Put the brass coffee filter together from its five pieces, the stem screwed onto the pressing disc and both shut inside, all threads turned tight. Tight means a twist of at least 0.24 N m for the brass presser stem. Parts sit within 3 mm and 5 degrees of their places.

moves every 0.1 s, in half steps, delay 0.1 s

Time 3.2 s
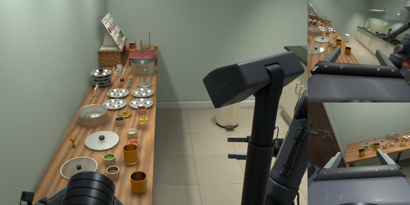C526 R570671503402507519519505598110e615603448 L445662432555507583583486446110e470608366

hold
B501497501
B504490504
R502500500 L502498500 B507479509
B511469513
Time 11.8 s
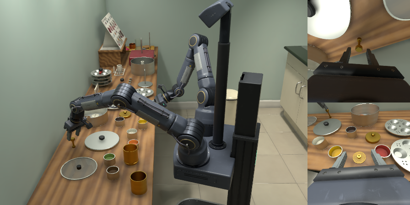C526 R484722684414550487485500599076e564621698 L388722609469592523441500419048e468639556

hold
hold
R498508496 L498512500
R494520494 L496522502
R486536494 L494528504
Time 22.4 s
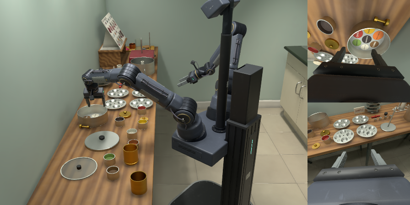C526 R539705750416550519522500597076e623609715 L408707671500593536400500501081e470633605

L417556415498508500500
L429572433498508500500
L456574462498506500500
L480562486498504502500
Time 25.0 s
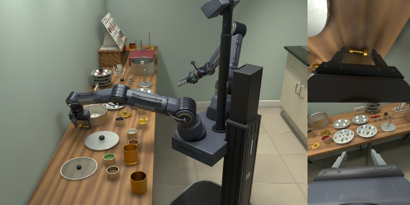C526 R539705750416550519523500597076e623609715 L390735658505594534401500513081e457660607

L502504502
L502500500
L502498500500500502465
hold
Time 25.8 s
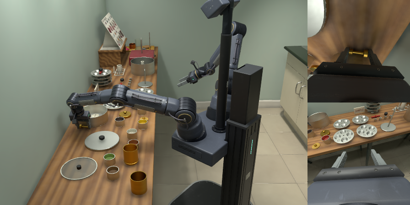C526 R539705750416550519523500597076e623609715 L391736659505594534401500513058e457661607

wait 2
L502492498
L502484496
L500462486
L500442478500494500500
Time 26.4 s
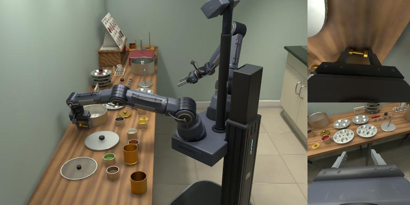C526 R539705750416550519522500597076e623609715 L391735659505594534401500513058e457660607

L496438470500466500500
L494450466500434500500
L492472460500410500500e532430466
L492488458500402500500
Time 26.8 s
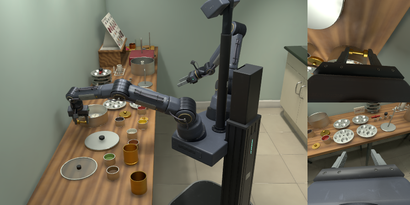C526 R539705750416550519522500597076e623609715 L389725653497594534401500490058e461650602

L492498456500396500500
L492502456500396500500
L494508456500396500500
L496514454500398500500
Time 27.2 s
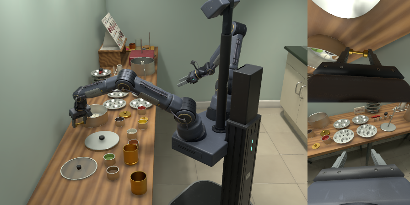C526 R539705750416550519523500597076e623609715 L387724645476594524431500428058e467637601

L498518458500402500500
L498522464500406500500
L500528476500428500500
L502532488500458500500
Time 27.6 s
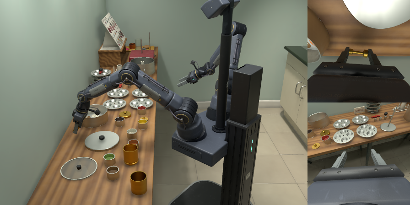C526 R539705750416550519523500597076e623609715 L386728636466594502494500400058e470634613

L502524494500482500500
L502514498
hold
hold
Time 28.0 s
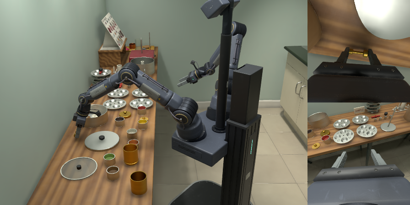C526 R539705750416550519522500597076e623609715 L386733635466594496513500401058e469636617

hold
hold
L502502500
L502506500
L502510498
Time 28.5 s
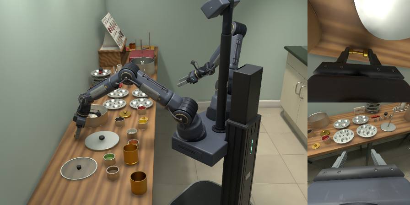C526 R539705750416550519523500597076e623609715 L386734635467594496513500401058e469636617

L502508498
L502508498
L502508500
hold
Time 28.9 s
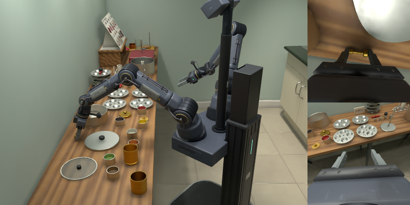C526 R539705750416550519523500597076e623609715 L386736635467594496513500401058e469637618

hold
L502498500
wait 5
L500498498500500502519
hold
hold
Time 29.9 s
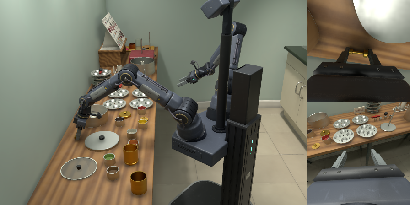C526 R539705750416550519523500597076e623609715 L386736635466594496513500401060e468638618

L502498500
hold
hold
R502498498 L502496498
R500492496 L502492498
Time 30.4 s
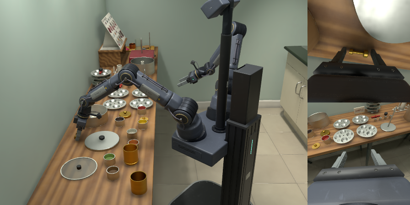C526 R539705750416550519523500597076e623609715 L386736635466594496513500401077e469637618

R494480488 L502480500
R484458474 L502454500500498500500
R480452470500498500500 L500442500502498500500
R488466480 L502460498
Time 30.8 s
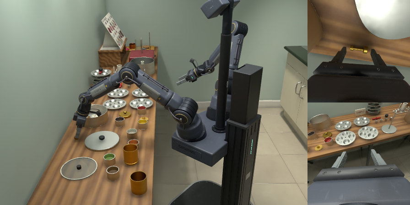C526 R537700747416550519522500597076e623607710 L386730635466594496514500401077e470635618

hold
hold
Re490498500
R498490492 L500496496506492504471
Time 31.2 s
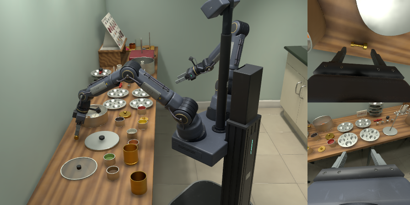C526 R536697745416550519522500598076e624605706 L386728635466594496514501401077e471633617

R478456464 L498486486530466512500
R459424440500498500500 L496476472556442517500
R445408417 L498476464570434513500
R441414411500496500500 L500486466570440505500
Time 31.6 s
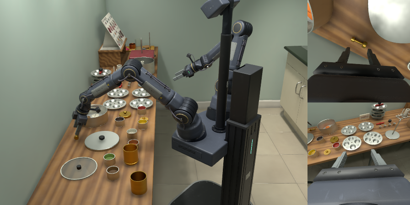C526 R530687737415550518521500598076e626603698 L385725631458590510539527412048e473630611

R437432407500496500500 L500494472562454495500
R439448409500496500500 L500496478554464489500
R449466423500496500500 L502498482546472486500
R461480438e490504532 L504498484540478484500
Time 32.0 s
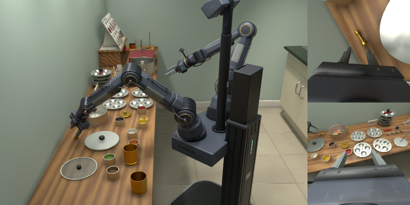C526 R517674718415550516518500598076e632604692 L385724626455583532564556447048e474629594

R467490448498496502500 L504498488534482484500
R467494448500496502500 L504500488534482482500
R461504442500496502500 L508504482548474465500
R453516432500496502500 L510506476563466443500
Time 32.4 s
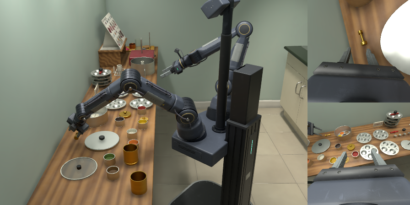C526 R509672708415550514516500599076e628604698 L385724623460579547578556472048e473633585

R451530433500496500500 L508508480565466427500
R455540436500496500500 L508510490557470421500
R461550444 L510514504539480436500
R465558452498496502500 L508516514524490458500
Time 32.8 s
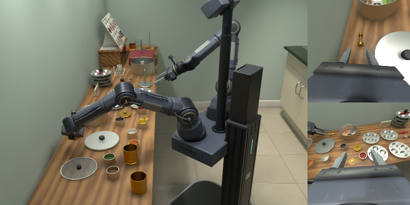C526 R499679694414550512513499599076e612604707 L386726620483568571599514509048e466647579

R470568460 L506510518510496480500
R472576464500498500500 L502506512
R474586466500498500500 L502500506500500498500
R474592472500496500500 L502500500
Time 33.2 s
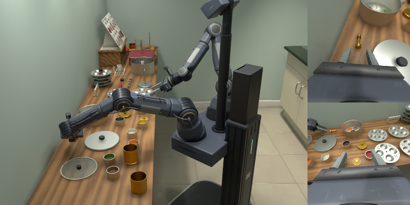C526 R492694686414550510512500599076e589609716 L387729622490565576599500513048e463654580

R476600480
R480600486 L504496500500500502500
R484586490
R488564494
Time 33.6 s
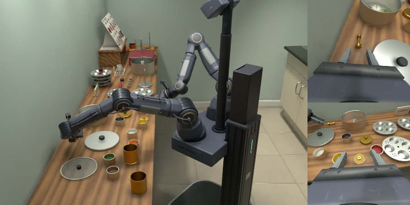C526 R487714682414550509510500599076e564624723 L387729622490565576599500513048e462655580

R492536500 L502498500
R498516502 L502498500
hold
R502500500
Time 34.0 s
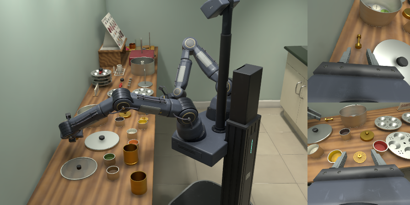C526 R485721682414550509510500599076e555633724 L387729622490565576599500513048e463654580

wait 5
R504498502
hold
hold
hold
R498508500 L500506510
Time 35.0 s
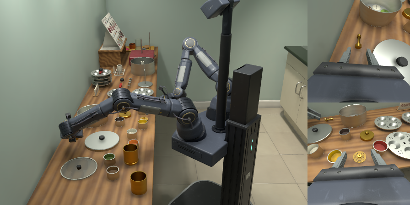C526 R485721682414550509510500599076e555633724 L387729622490565576599500513048e462654580

R492520502 L498514520
R486536504 L496524532
R482546504 L496526536
R480548502 L498522530
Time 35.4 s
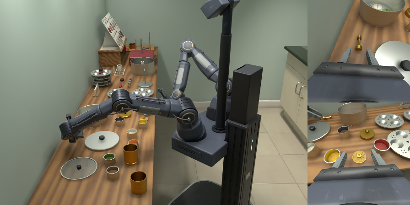C526 R483727682414550509510500599076e552637725 L386733627490565576599500513048e461657581

R482542502 L500512518
R488530500 L500504508
R492520500
hold
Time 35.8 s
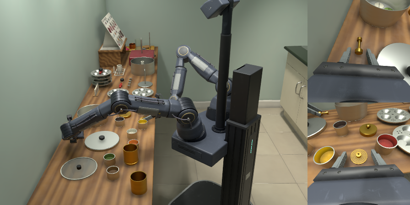C526 R479735683414550509510500599076e546646726 L385735630490565576599500513048e460659583

hold
hold
R504498500500498500469 L504496500500500500464
hold
hold
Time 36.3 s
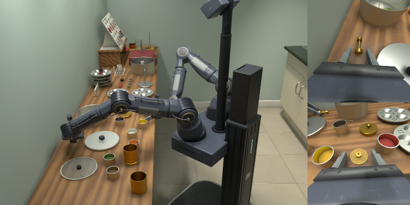C526 R479735683414550508510500600076e546647726 L386735630490565576599500513048e460659584

L502498500
hold
hold
hold
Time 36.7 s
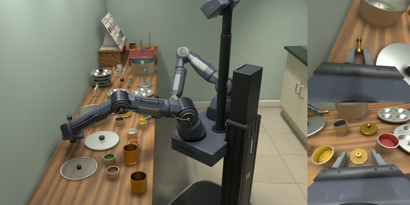C526 R479735683414550508509500600074e546647726 L386735630491565576599500513024e460659584

hold
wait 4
L502492500
L502482500
L502452500
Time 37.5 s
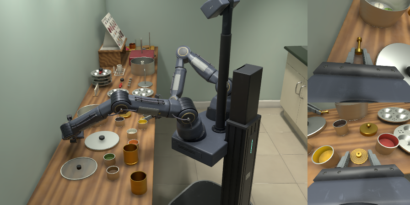C526 R479735683414550508509500600056e546647726 L386735630491565576599500513024e460659584

L506424502500504504500
L520406510494518522500
L540406522490538542500
L566422537487554560500e550414487
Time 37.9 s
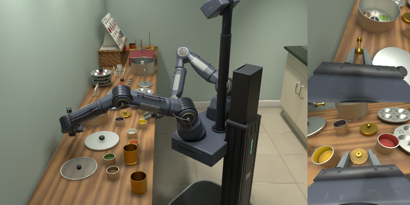C526 R478735683414550508509500600056e546647726 L387722631490565575600506508024e463650584

L591442549483566570500e560412485
L609458559481570572500e566416487
L617464565483572572500
L621472567483572570500
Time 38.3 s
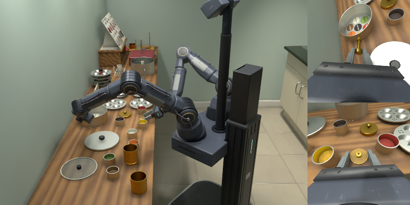C526 R479735683414550508509500600056e546647726 L403710640490569572581547465024e476631581

L625478569483574568500
L625484571483572566500
L625488571485572564500
L623494569485574562500
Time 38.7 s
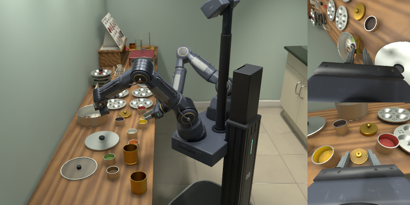C526 R479735683414550508509500600056e546647726 L427705654491573568524568430024e489619580

L625498569485576562500
L621504567485576562500
L621508567485578564500
L613514563485576560500
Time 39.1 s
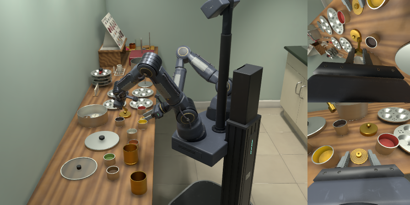C526 R479735683414550508509500600056e546647726 L452705668492576564456555429024e497613582

L605520559487576556500
L591528549489570552500
L570532537488562544500
L548536523490550536500
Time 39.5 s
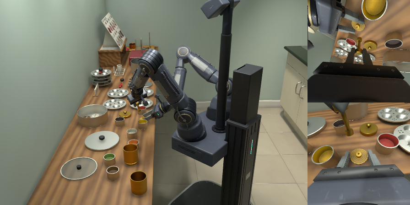C526 R479735683414550508509500600056e546647726 L473710680493579561410521462024e497611589

L530538516492538528500
L516530506496522516500
L506514502
hold
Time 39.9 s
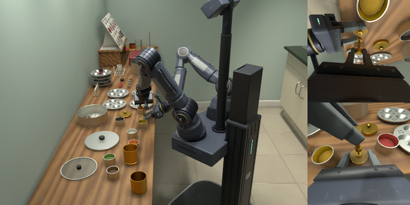C526 R479735683414550508509500600056e546647726 L480717684494581558401500489024e494611598

hold
hold
L502500498
L502502494
L502502490
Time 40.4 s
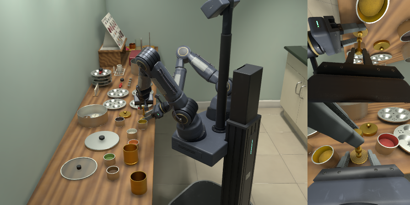C526 R479735683414550508509500600056e546647726 L480718683494581558401500489024e494612598

L502502490
L502504492
L502506496
L502508498
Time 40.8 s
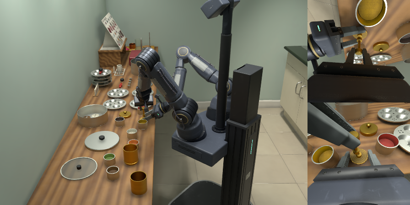C526 R479735683414550508509500600056e546647726 L480719682494581558401500489024e493612597

L502510498
L502510498
L502510500
L502498500
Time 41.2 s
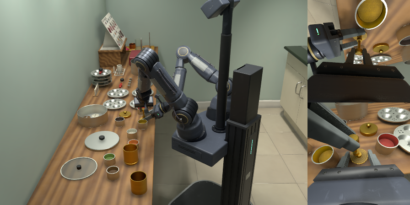C526 R479735683414550508509500600056e546647726 L480721681494581559401500489024e492613598

hold
hold
hold
hold
hold
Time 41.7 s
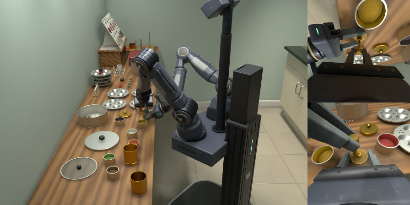C526 R479735683414550508509500600056e546647726 L480721681494581558401500489024e492612598

L502496502
L502492504
L502492508
L500496510
hold
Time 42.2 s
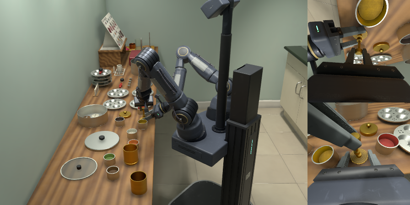C526 R479735683414550508509500600056e546647726 L480720682494581558401500489024e493612598

hold
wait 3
L502500500
L502506500
L502510500
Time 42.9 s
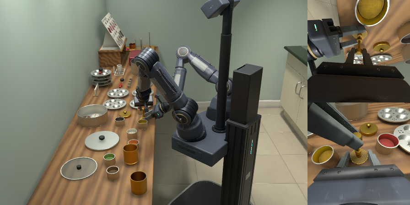C526 R479735683414550508509500600056e546647726 L480720683494581558401500489024e492612599

L504510500
L504508500
hold
L502502500
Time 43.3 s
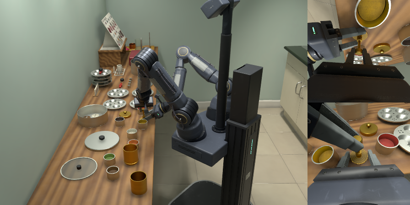C526 R479735683414550508509500600056e546647726 L480722683494581558401500489024e491613601

L502498500
hold
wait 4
L502500500500518500500
L504500500500538500500e447544451
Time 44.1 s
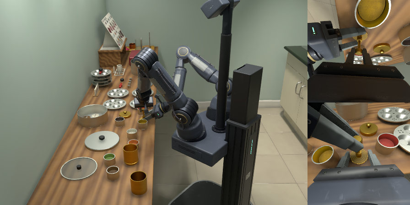C526 R479735683414550508509500600056e546647726 L480722683494581558401500490024e491613601

L502500498500548500500
L502500500500548500500
L504498500500548500500
L504498500500546500500
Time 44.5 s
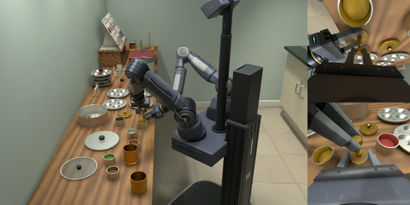C526 R479735683414550508510500600056e546647726 L480722683513581557402501522024e481623591

L504498500502534500500
hold
hold
hold
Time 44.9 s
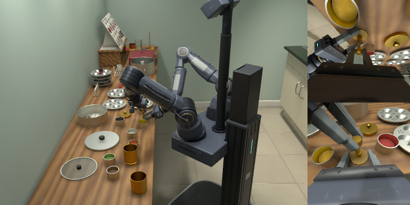C526 R479735683414550508509500600056e546647726 L480722683524581554409500540024e475630587

hold
L502498500500500500516
hold
hold
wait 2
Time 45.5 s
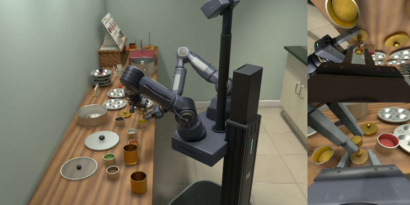C526 R479735683414550508509500600056e546647726 L480722683524581554408500540039e475630588

L502496500498494498500
L502490500494486494500
L504474500484468482500
L504460502476446470500
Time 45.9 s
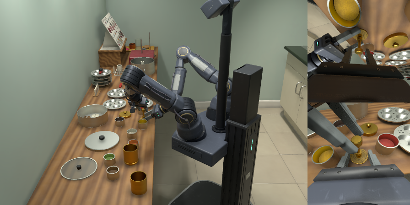C526 R479735683414550508509500600056e546647726 L480721683523581553407503536040e476629588

L502458502468428464500
L502460500464414460500
L502466500464408460500
L502472500466406462500e536468530
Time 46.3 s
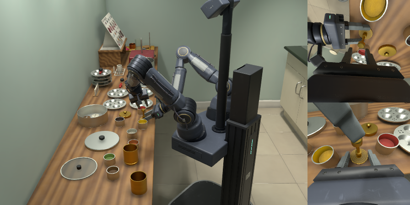C526 R479735683414550508509500600056e546647726 L480714683520587545405528488040e486618594

L502480500466404464500e528478530
L502486498466402466500
L502490498468402470500
L500494498470400474500
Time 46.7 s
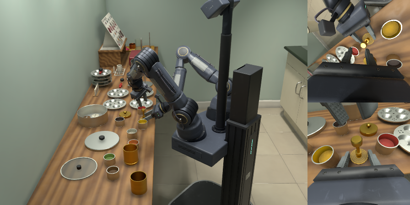C526 R479735683414550508509500600056e546647726 L480709683515592535445537425040e493612600

L502498498472400476500
L502502500472398480500
L502508500472396482500
L502512498474394486500
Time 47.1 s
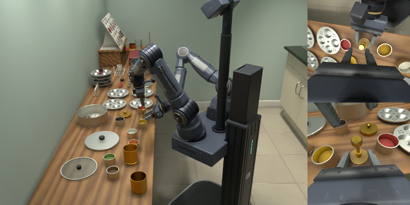C526 R479735683414550508509500600056e546647726 L480709683511596524514523404040e497609607

L502518498476394488500
L502522498478396492500
L502528498480394494500
L502534500480394498500e513504556
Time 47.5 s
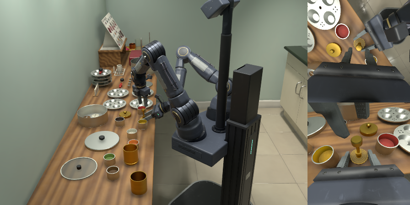C526 R479735683414550508509500600056e546647726 L480713683506599512577503437040e501608616

L502540500482404500500
L502540500486420502500
L502530498492446504500
L502514498496472502472
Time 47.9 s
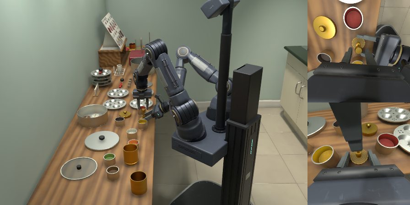C526 R479735683414550508509500600056e546647726 L480720683501600502600499499040e504610628

L502504498
hold
hold
hold
